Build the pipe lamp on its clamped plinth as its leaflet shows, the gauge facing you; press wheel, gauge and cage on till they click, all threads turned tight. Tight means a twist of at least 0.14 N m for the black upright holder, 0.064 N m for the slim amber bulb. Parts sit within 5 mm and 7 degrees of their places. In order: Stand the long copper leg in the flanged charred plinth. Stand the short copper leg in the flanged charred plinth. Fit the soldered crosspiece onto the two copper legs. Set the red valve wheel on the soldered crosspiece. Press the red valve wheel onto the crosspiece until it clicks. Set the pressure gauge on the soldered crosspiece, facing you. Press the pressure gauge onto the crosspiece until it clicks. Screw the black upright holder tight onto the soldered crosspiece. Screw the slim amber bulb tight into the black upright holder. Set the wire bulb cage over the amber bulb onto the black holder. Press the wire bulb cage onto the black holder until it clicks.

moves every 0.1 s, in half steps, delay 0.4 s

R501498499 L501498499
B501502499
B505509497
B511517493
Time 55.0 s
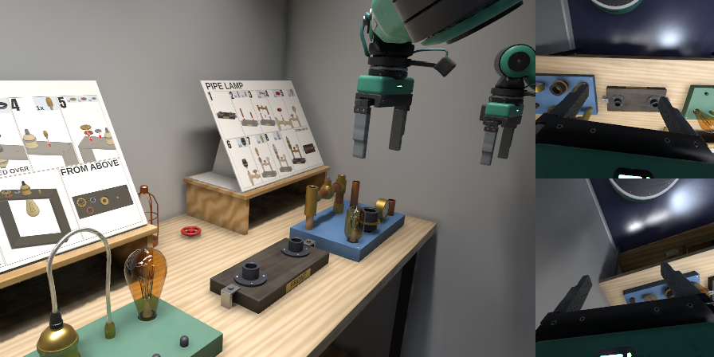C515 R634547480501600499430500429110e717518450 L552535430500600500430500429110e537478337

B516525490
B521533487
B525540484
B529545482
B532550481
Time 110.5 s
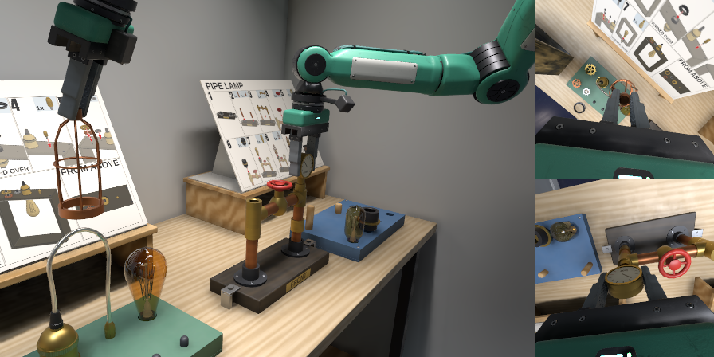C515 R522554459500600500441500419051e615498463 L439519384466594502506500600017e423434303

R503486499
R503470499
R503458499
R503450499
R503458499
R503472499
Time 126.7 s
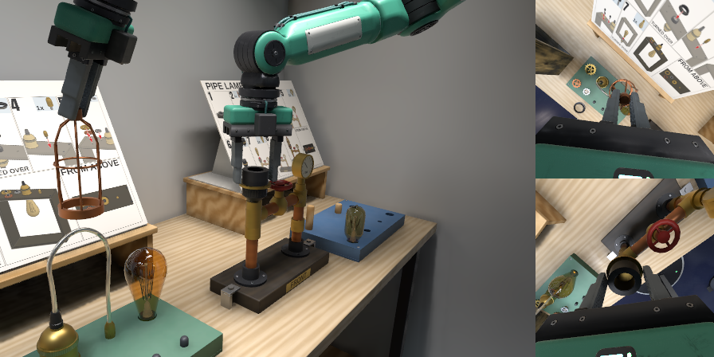C515 R499551427501600500583499556057e572464474 L439519384466594502506500600017e423434303

R503498499500398500500
R503498499500436500500
hold
hold
R504498500499500502500
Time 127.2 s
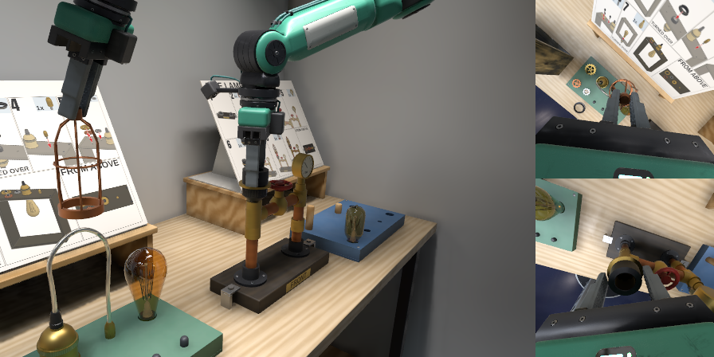C515 R498551427501600500504500600057e569458475 L439519384466594502506500600017e423434303

hold
hold
R501498498500502500485
R501498498500504500500
R503498499500516500500
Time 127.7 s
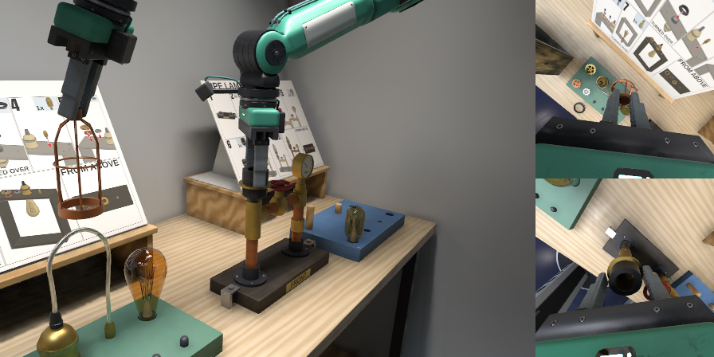C515 R499551427501600500476501597057e568456475 L439519384466594502506500600017e423434303

R504498498500534500500
R504498498500566500494e504512498
R503498499500594500500
R503498499501606498500
R503498499501608498500
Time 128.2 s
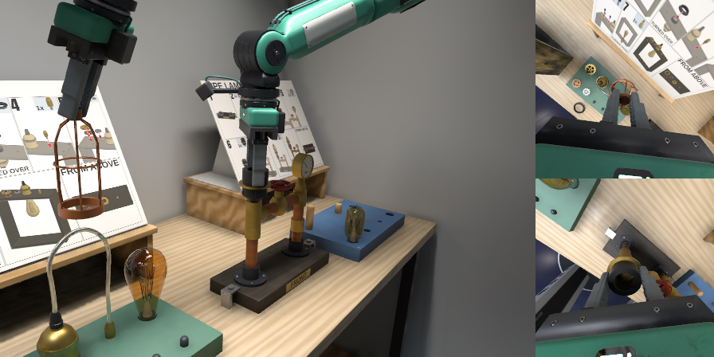C515 R498551427501600499481501598046e568456475 L439519384466594502506500600017e423434303

R503498499500610500500
R503498499500610500500
R503498499500610500500e512528491
R503498499501610498500
R504498498501608498500
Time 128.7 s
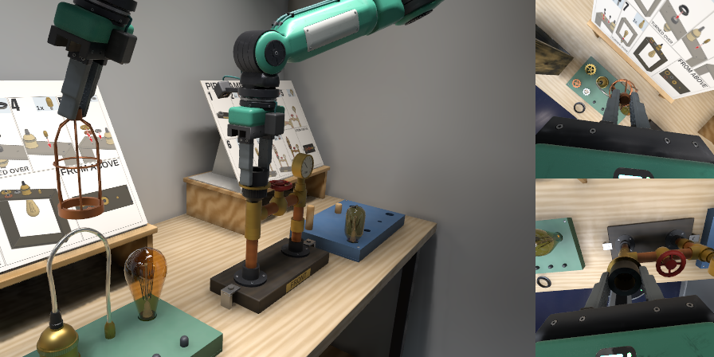C515 R498551427501600499569500573046e573464474 L439519384466594502506500600017e423434303

R505498499500608500500
R504498500500610500500
R503498499500610500500
R503498499500610500500e512534479
R503498499500610500500
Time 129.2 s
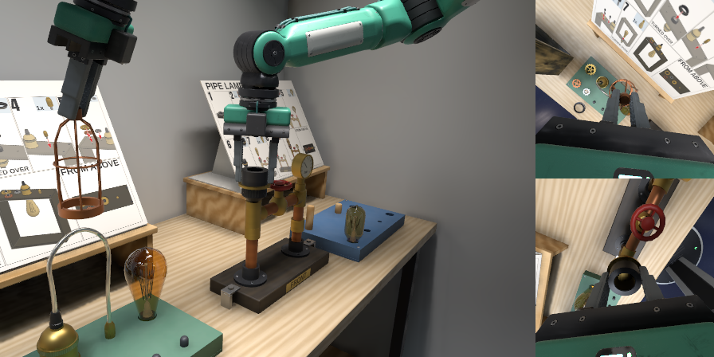C515 R498551427501600500597499478046e578474471 L439519384466594502506500600017e423434303

R503498499498610499500
R503498499498608499500
R503498499500608500500e514536471
R503498499500610500500
R503498499500610500500
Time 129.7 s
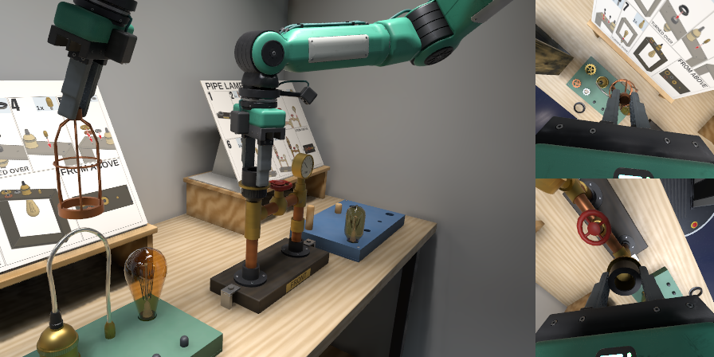C515 R498551427501600500529500404046e582484465 L439519384466594502506500600017e423434303

R503498499500610500500
R503498499499610502500e513536461
R505498499500608500500
R504498500500608500500
R503498499502610501500
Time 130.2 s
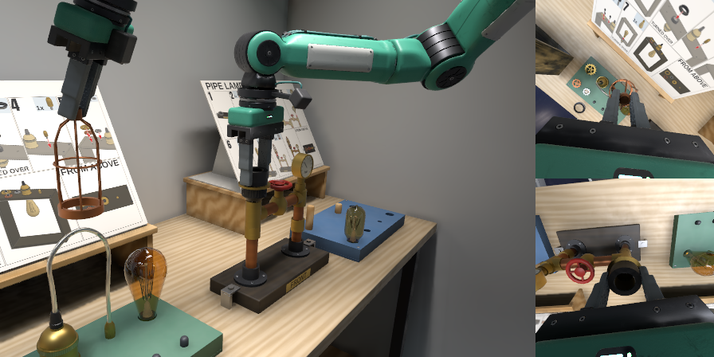C515 R498551427502600500440501420046e586493457 L439519384466594502506500600017e423434303

R503498499502610501500e505530447
R503498499500608500500
R504498500500608500500
R503498499502608501500e497524436
R503498499502610501500
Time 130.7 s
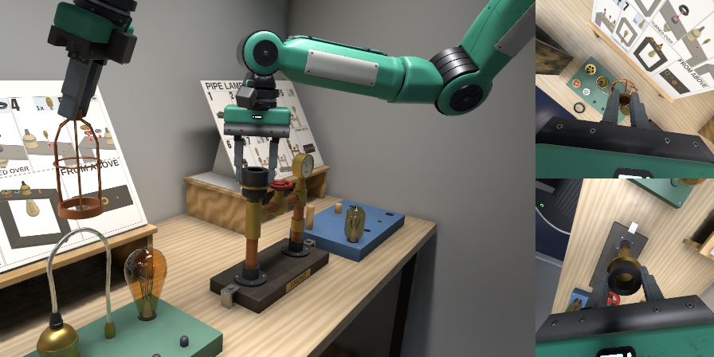C515 R498551427501600500402501522046e589505441 L439519384466594502506500600017e423434303

R504498500500602500500
R504498500500562500500
R504498500500522500500
hold
hold
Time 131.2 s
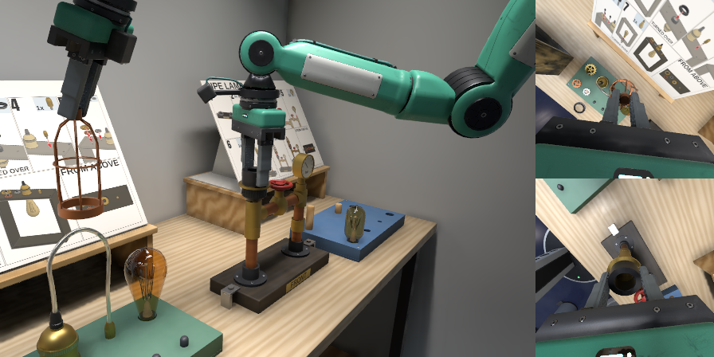C515 R498551427501600499459501591046e590511427 L439519384466594502506500600017e423434303

R503498499500500500511
R503498499500498500500
R503498499500484500500
R503498499502464501500
R503498499500432500500
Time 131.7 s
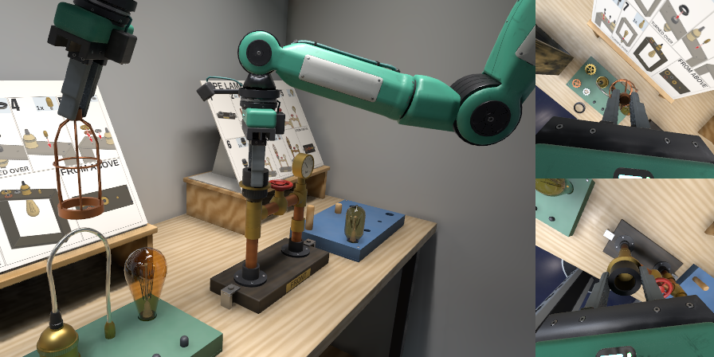C515 R499551427501600499487501599048e589512421 L439519384466594502506500600017e423434303

R503498499500404500500
R503498499500392500500
R501498498499392502500e495472569
R503498499497392501500
R503498499498390499500
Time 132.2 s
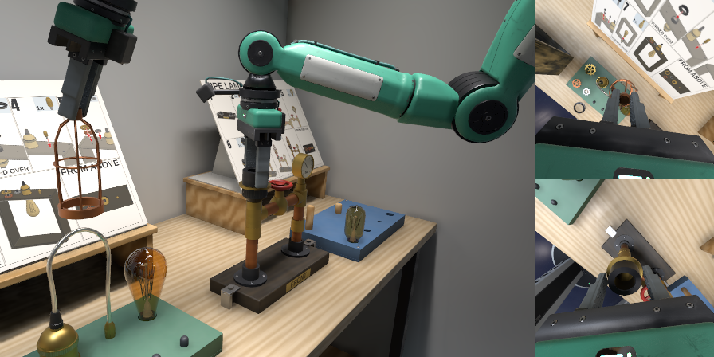C515 R499551427501600500459501591057e590511426 L439519384466594502506500600017e423434303

R503498499500390500500e490464559
R503498499500392500500
R503496499497392501500
R504498498497392501500
R503498499500390500500e482458547
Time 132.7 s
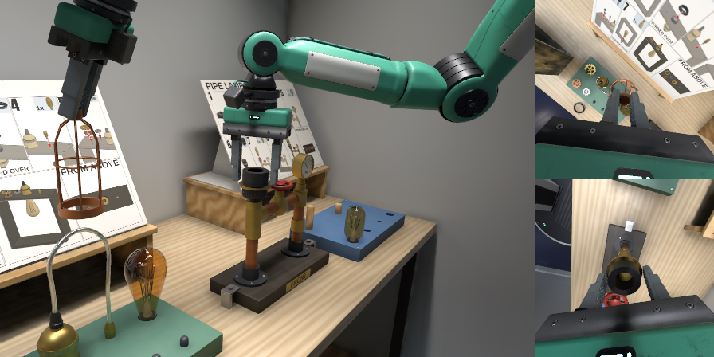C515 R498551427501600500400501501057e589502446 L439519384466594502506500600017e423434303

R503496499500390500500
R503496499498392499500
R503498499498392499500
R503498499500390500500e479456532
R503498499499390502500
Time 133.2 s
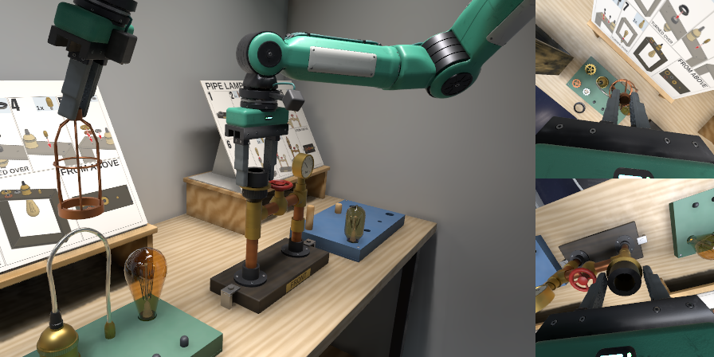C515 R499551427501600500440501420057e586494457 L439519384466594502506500600017e423434303

R503498499499392502500
R503498499500392500500
R503498499500390500500
R503498499500390500500e478458518
R504498498500392500500
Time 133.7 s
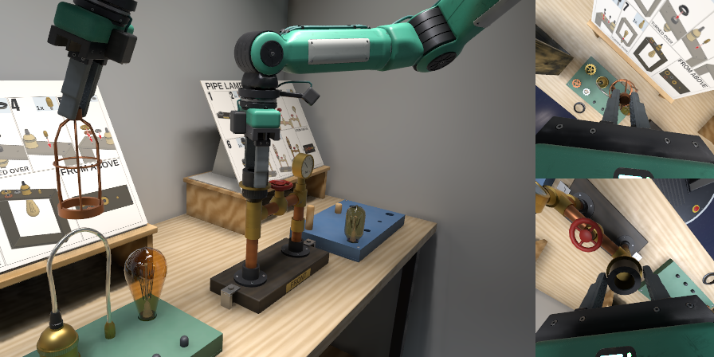C515 R498551427501600500539499408057e582483466 L439519384466594502506500600017e423434303

R503496499500392500500
R503498499499390502500
R503498499499390502500
R504498498500390500500
R503496499500392500500e475462507
